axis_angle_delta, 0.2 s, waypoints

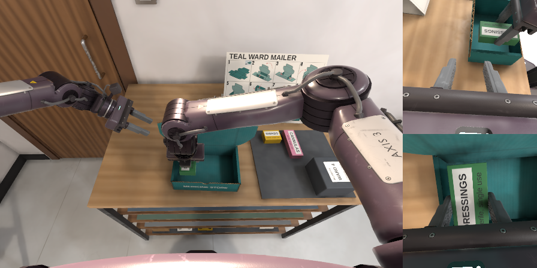R 464 47 100, 29 -2 -96, -2 -100 1, 54. L 548 190 179, -2 -77 -64, -100 3 0, 44. Base. Head 0 53. Camera 131 3 687, 60 0 -80, 0 -100 0

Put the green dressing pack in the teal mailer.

right position: 0.1 0.0 -4.2; rotation: 0.94 -0.29 0.17 0.2; gripper: 4.8
left position: 0.0 0.0 0.0
base: 0.0 0.0 0.0
head: -0.1 -0.1
